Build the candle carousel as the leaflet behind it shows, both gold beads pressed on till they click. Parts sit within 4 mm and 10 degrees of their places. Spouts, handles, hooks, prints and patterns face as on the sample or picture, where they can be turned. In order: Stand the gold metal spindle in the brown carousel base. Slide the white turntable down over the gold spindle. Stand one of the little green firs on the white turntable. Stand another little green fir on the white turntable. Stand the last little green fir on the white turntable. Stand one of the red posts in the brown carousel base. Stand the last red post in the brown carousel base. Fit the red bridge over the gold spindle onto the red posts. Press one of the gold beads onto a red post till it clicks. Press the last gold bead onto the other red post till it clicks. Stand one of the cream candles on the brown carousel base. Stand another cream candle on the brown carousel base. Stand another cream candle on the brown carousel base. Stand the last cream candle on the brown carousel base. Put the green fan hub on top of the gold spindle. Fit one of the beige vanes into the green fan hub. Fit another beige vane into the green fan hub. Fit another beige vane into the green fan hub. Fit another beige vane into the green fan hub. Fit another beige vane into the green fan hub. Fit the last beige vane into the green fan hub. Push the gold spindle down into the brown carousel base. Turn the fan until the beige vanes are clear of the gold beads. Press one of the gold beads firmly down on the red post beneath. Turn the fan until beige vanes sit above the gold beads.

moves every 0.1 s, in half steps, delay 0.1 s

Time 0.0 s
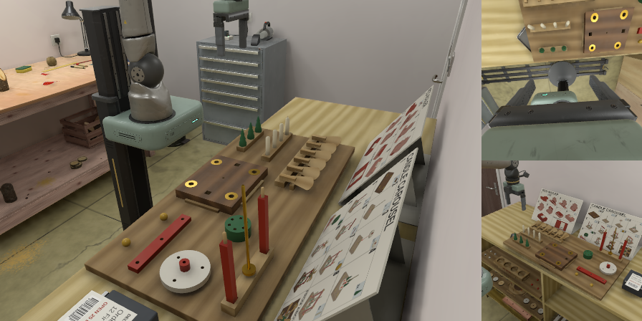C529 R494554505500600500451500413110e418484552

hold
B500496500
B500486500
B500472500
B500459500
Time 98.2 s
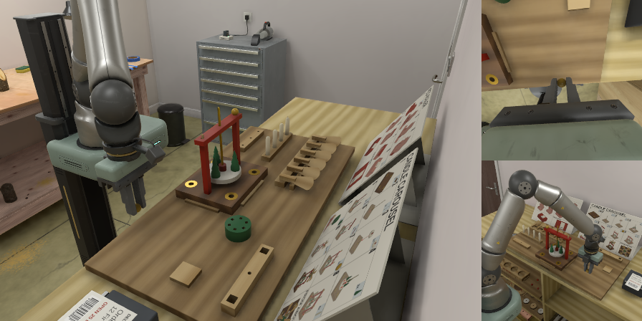C529 R446610403501600502451502413017e421496467

R553430550
R555432550
R557432551
R557432551
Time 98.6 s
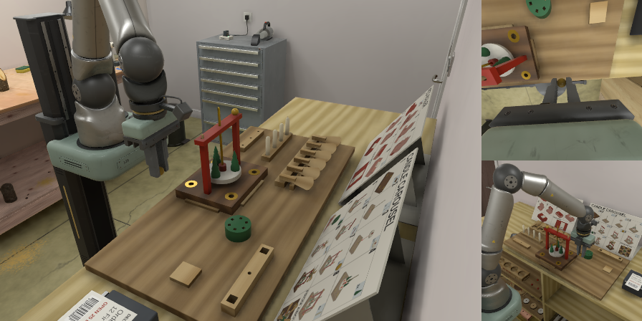C529 R458594414501600502451503413017e418491478

R557434551
R559438552
R557446551
R549464544
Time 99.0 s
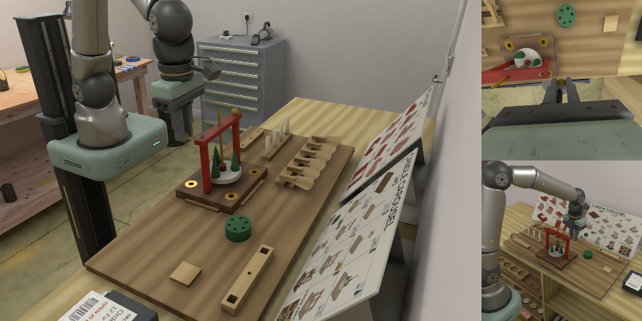C529 R471580425501600502451503413017e415488486

R538486535
R524510520
R510526508
R503522503
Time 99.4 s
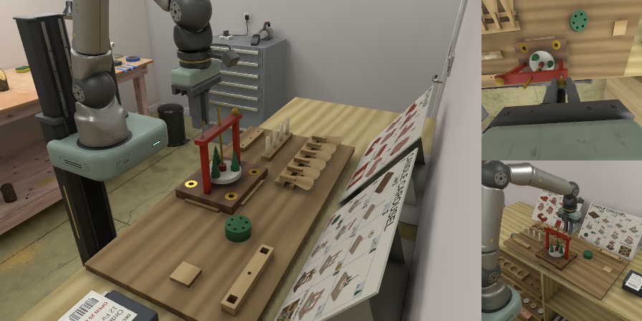C529 R478579431501600502451503413017e416488489

hold
hold
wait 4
R499504497
R499508497
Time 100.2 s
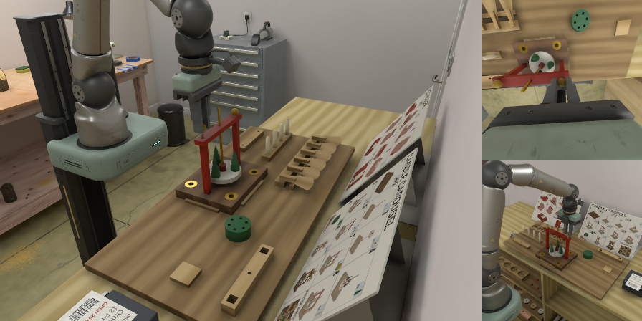C529 R478581432501600502451503413017e416488488

R499510497
R501510498
R500512500
R500512500
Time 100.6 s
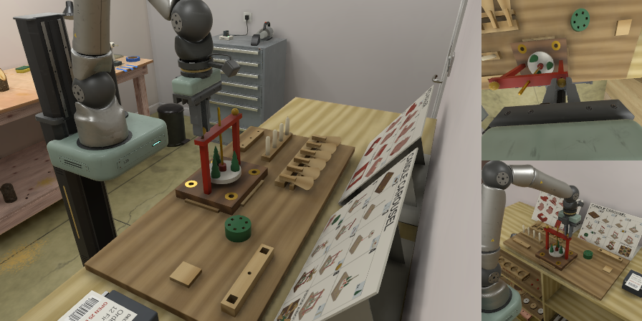C529 R478583431501600503451503413017e417488488

R500510500
R500510500
R500512500
R500516500
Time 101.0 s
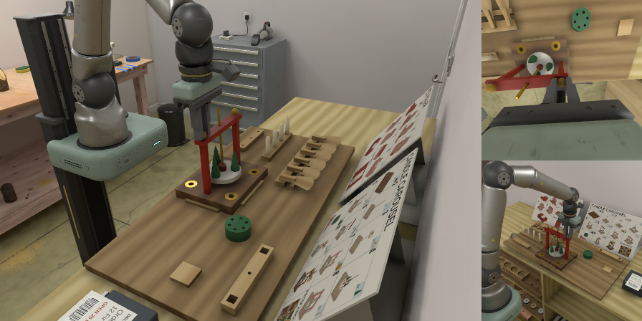C529 R478585431502600502451503413017e418489487

R502520501
R501526503
R499530502
R499532502
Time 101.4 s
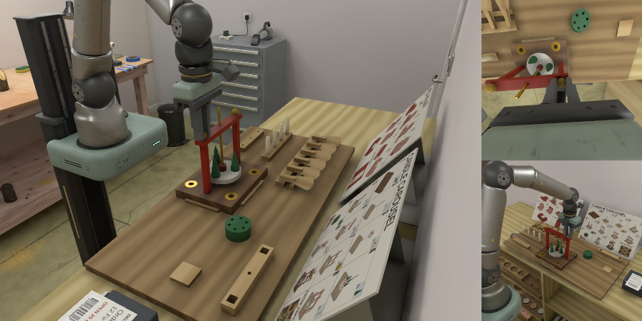C529 R478585431502600502451503413017e418489487

R499532502
hold
hold
R499516504
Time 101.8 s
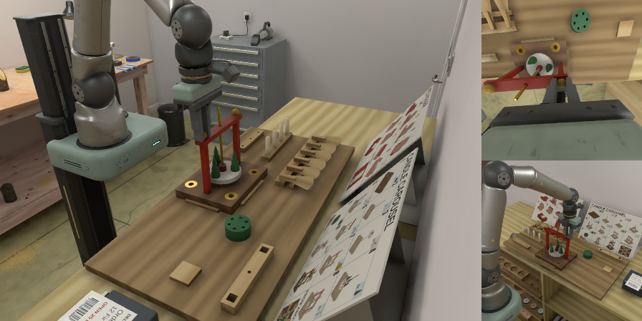C529 R478585431502600502451503413017e418489487

R499504502504500501513
R499502502
R500498500500500500500
hold
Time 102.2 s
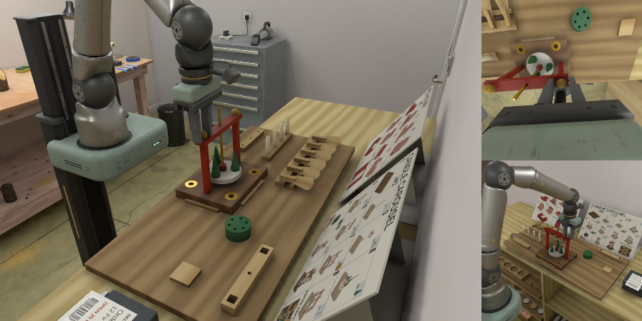C529 R478586431502600503451504413030e418489487

hold
hold
R500488500
R500478500
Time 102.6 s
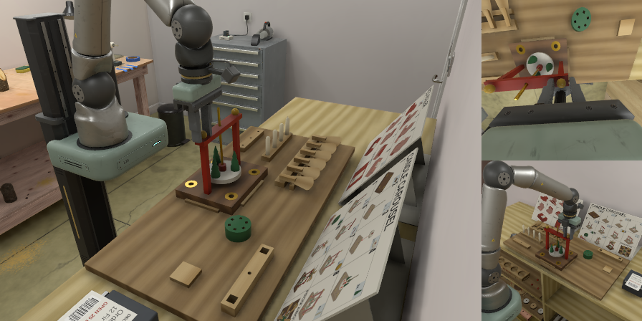C529 R478585431502600503451503413030e418489487

R500474500
R500478500
R500486500
hold
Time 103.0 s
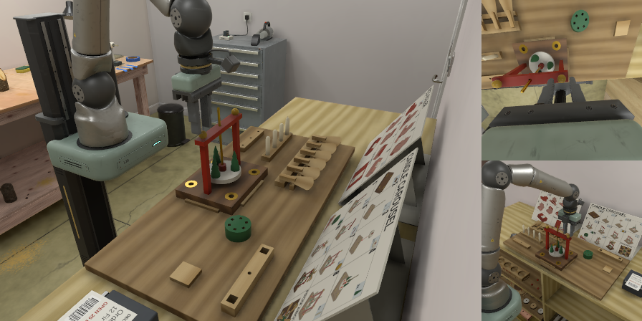C529 R478580431502600503451503413030e416488488

hold
R500502500500500500470
hold
R500500500
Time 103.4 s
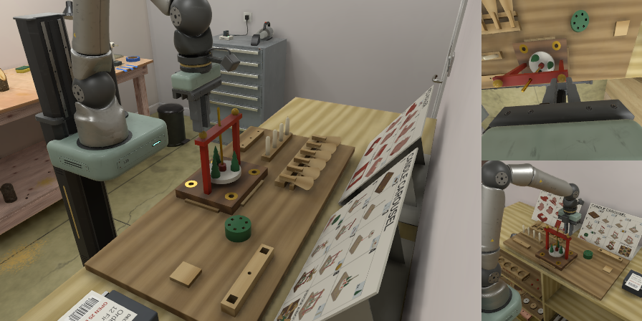C529 R478580431502600503451503413018e416488488

hold
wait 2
R500502500
R500508500
R500512500
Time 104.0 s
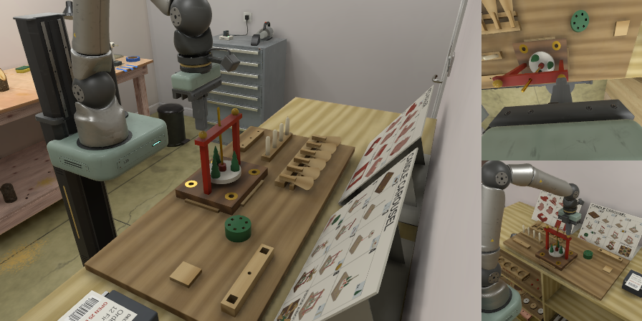C529 R478580431502600502451503413000e416488488

R500512500
R500512500
R500516500
R499522502
R499526502
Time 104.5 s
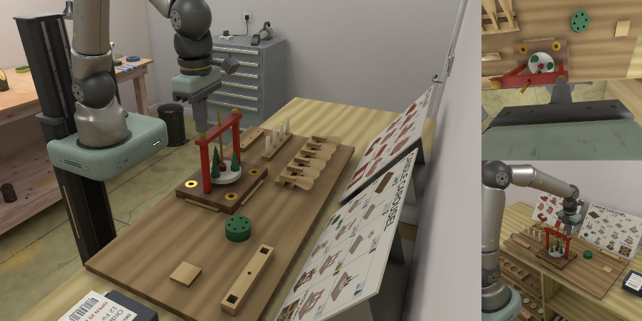C529 R478581431502600502451503413000e417488488

R499530502
R501536503
R499538504
R499538504
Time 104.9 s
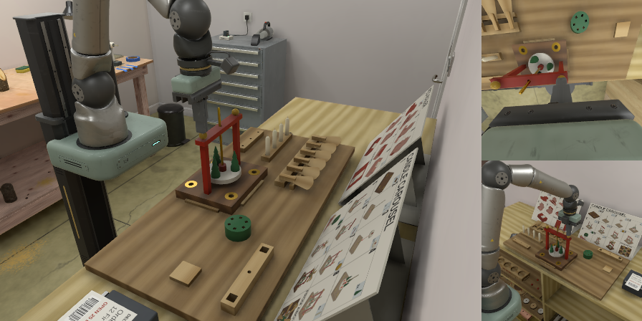C529 R478581431503600502451503413000e417488488

hold
hold
hold
R499528502
R499522502
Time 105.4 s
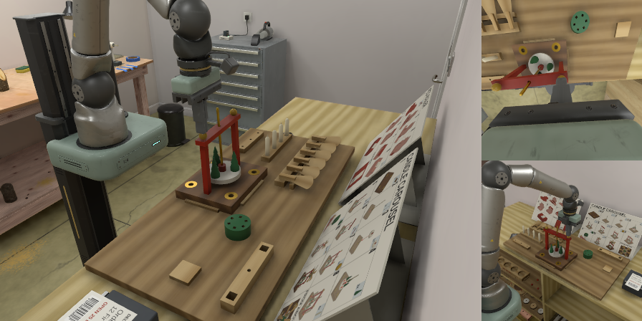C529 R478582431503600502451503413000e417488488

R501514503
R501508503
R501502503
R499498502
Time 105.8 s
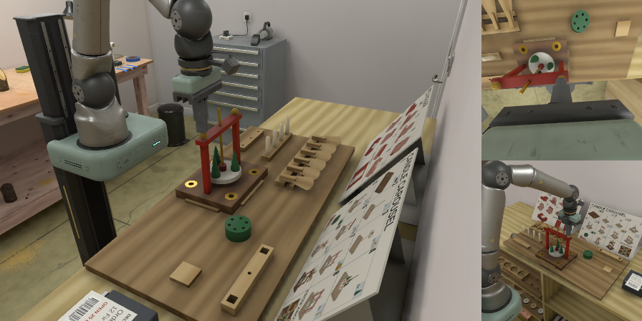C529 R478581431502600502451503413000e417488488

hold
R500498500
hold
hold
R502480501
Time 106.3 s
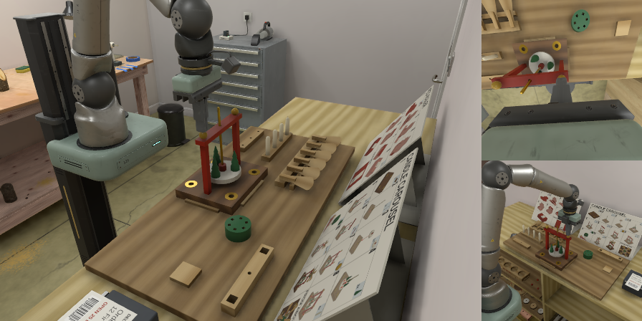C529 R478581431502600503451503413000e416488488

R508464501
R525466508499500497500
R545482518499500497533
R563502536497502497500
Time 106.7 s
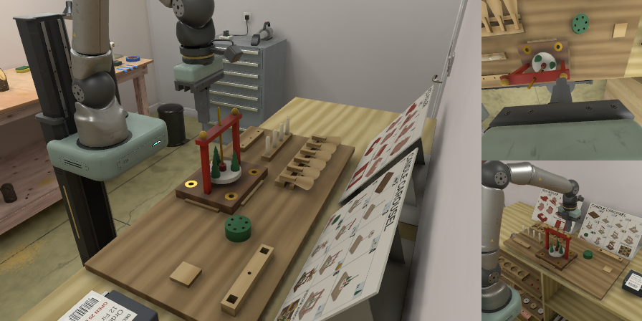C529 R480575432503600502451503413000e416488489

R573520553496502494500
R570528567497500492500
R561532574497500492500
R555536578497500492500
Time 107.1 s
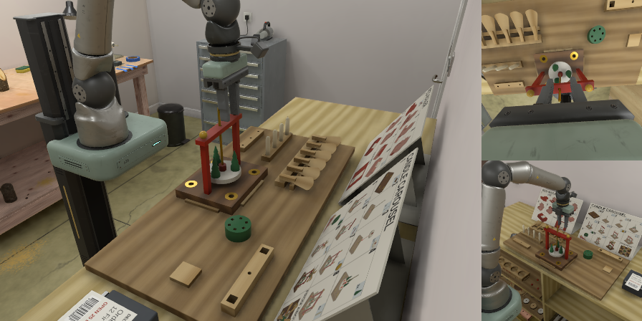C529 R495578443506600500451503413033e420489490

R553538582496500494500
R549540582496500494500
R547540581497500492500
R546544579497500492500
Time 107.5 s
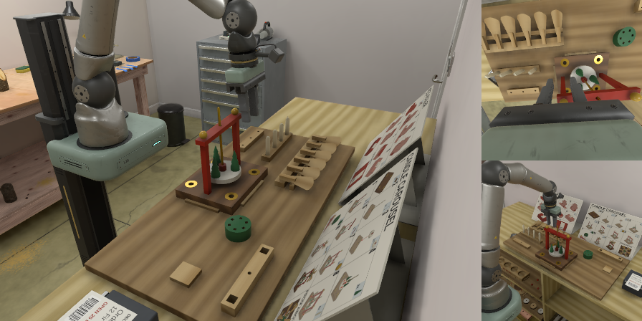C529 R507586460511599497451503413033e424490494

R545548576498500495500
R540556568498500495500
R530560553
R518554531499498497500
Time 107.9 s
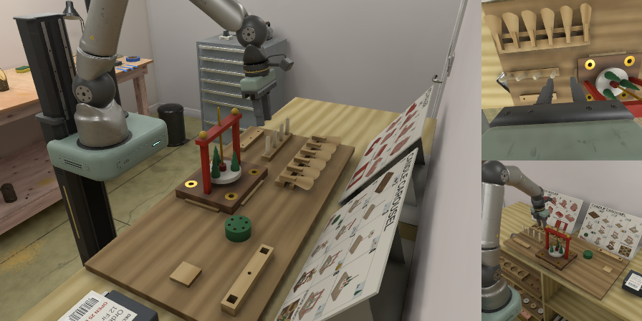C529 R516597477515599494451503413033e432492497

R506544511
R501524503
R500508500
hold
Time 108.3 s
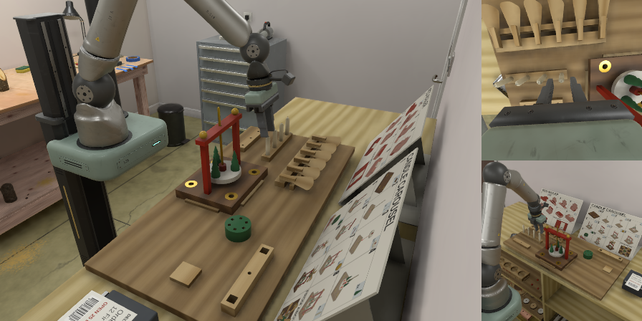C529 R519606481517598494451503413033e437495498

hold
hold
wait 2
R502512501
R501524503
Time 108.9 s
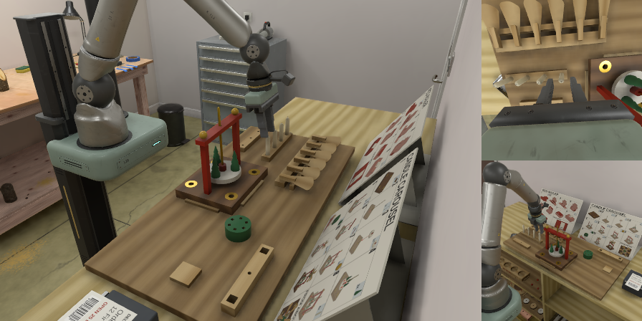C529 R518607481517598494451503413033e437495498

R501536503500502500500
R502540501
R502536501
R500524500
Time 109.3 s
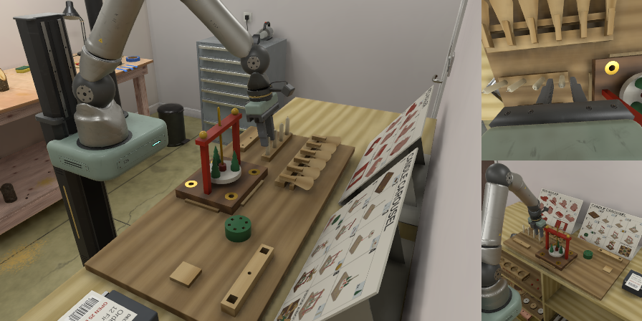C529 R519614481517598494451503413033e441497498

R500512500
hold
hold
R500500500500500500467
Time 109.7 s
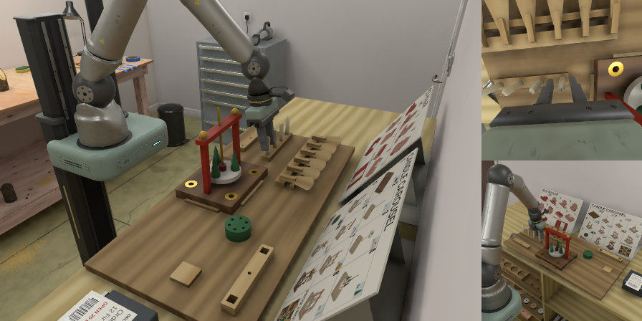C529 R519617482517598494451503413033e443498497

R500500500
hold
hold
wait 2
R498476499
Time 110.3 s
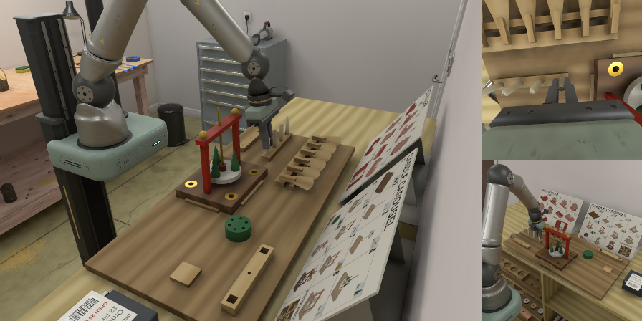C529 R519617482517598494451503413011e443498497

R496452500
R482434501
R464428503
R435436500
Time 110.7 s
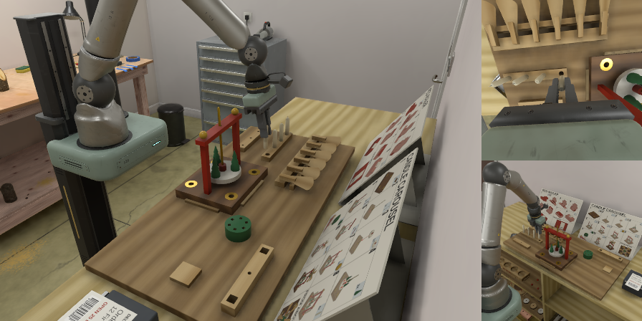C529 R516606482517598494451503413011e437495498

R412452493
R405472479
R405488464
R410502446
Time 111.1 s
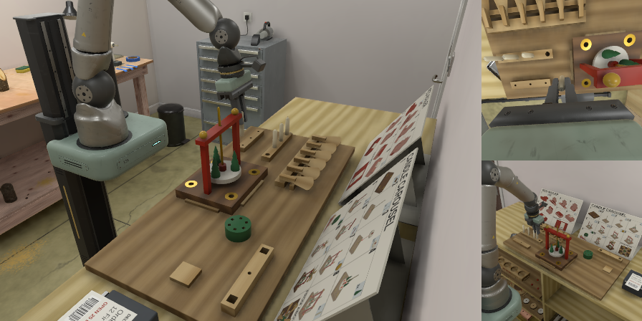C529 R500597480517598494451503413011e418487500

R416508436
R426510427
R432512418
R439518415
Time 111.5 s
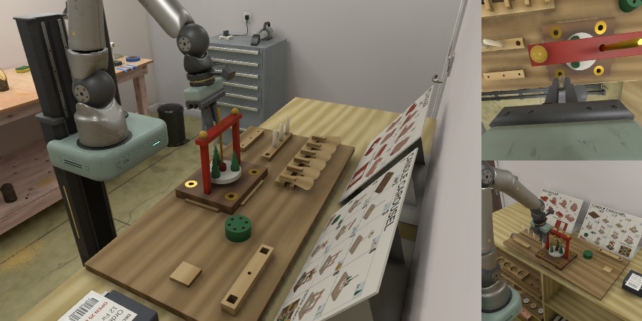C529 R480599464517598494451503413011e407485500

R446524414
R457530420
R467538433
R482542458
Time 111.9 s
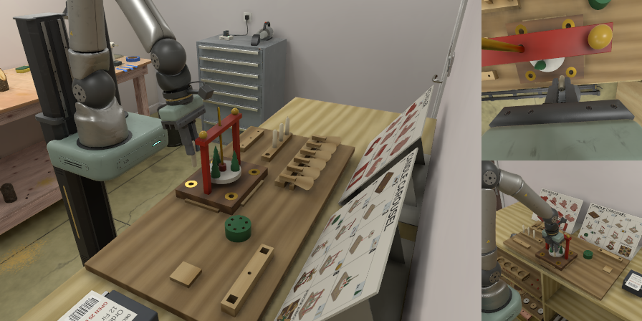C529 R469604446517598494451503413011e408485495

R494540483
R497524497
R500508500
hold
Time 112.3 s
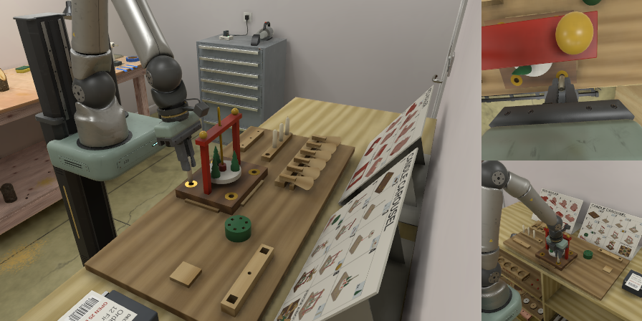C529 R467611442517598494451503413011e414487490

hold
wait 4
R500502500
R501506498500498500500
R501510498
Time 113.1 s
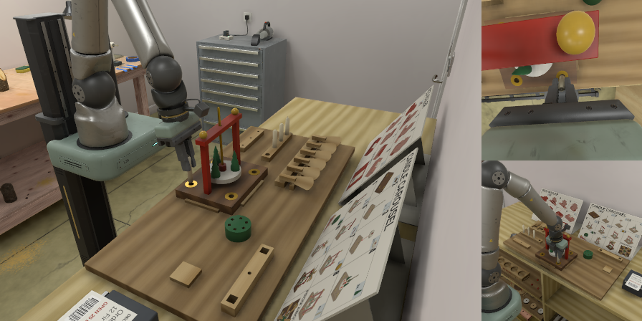C529 R467611442517598494451503413011e414487490

R500512500
R500512500
R500510500
R500512500
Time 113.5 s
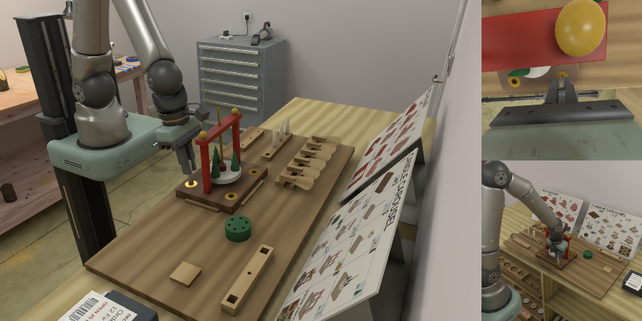C529 R467614442517598494452503413011e416488489

R499514502
R500514500
R500516500
R502518501
